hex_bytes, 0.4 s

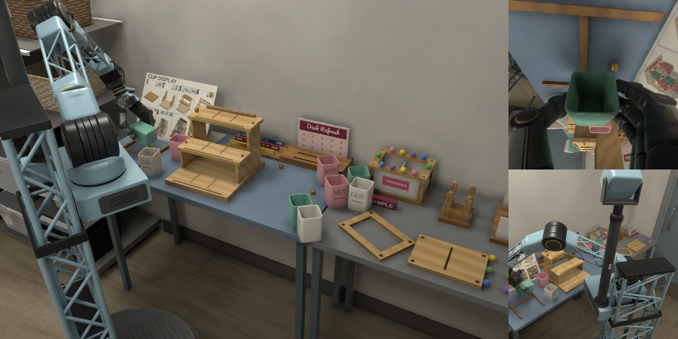R -538 908 1850, 37 90 -21, 51 -1 86, 66, tips 0 -47 176, 30 42 178, 0 42 178, -30 42 178. Base. Camera 1020, -2 52 85, 100 3 0

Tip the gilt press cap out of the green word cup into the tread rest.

8F9632789807B70810AA2800800800800800800800800800800800800800800800
